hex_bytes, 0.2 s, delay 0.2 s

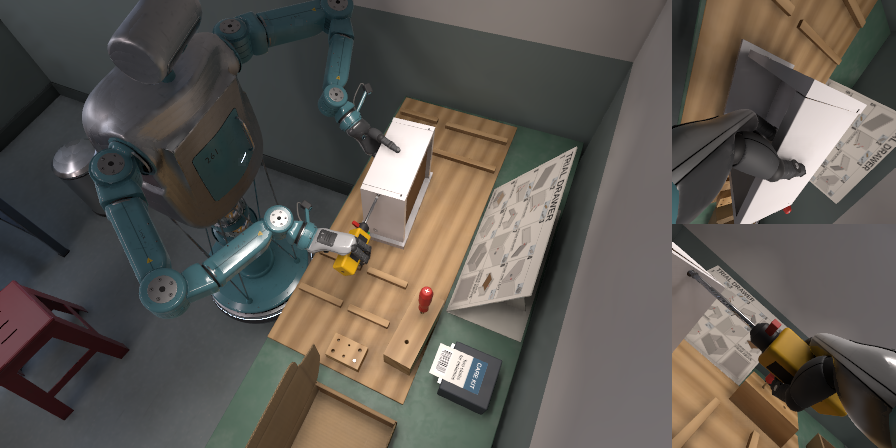R -41 980 488, 51 84 -17, 78 -54 -33, 0, tips 19 42 120, 22 50 114, 5 38 101. L 52 947 776, 67 -14 -73, -14 -99 6, 9, tips 22 -29 127, 21 -53 123, 2 -52 119. Base. Camera 1172, -9 85 52, 99 11 0

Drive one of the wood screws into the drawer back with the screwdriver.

80D807801800800800FFF800800800800800800800800800800800800800800800FFF800800800800800800800800800800800800
